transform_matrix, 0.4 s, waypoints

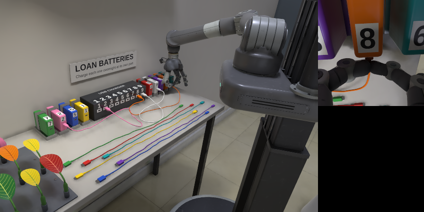R 398 -513 51, -7 -1 -100, -55 -83 4, 0, tips 0 -12 159, 30 96 176, 0 7 162, -30 95 176. Base. Camera 223 848 608, 16 -88 -46, -97 -22 8
matrix: 0.833 -0.549 -0.069 0.398 -0.551 -0.835 -0.005 -0.513 -0.055 0.042 -0.998 0.051; gripper: 0.000; thumb: 0.000 -0.012 0.159; index: 0.030 0.096 0.176; middle: 0.000 0.007 0.162; ring: -0.030 0.095 0.176
base: 0.000 0.000 0.000

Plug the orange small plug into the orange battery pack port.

matrix: 0.845 -0.530 -0.066 0.396 -0.532 -0.847 -0.009 -0.513 -0.051 0.043 -0.998 0.052; thumb: 0.000 0.012 0.140; index: 0.030 0.095 0.176; middle: 0.000 -0.030 0.129
base: 0.000 0.000 0.001
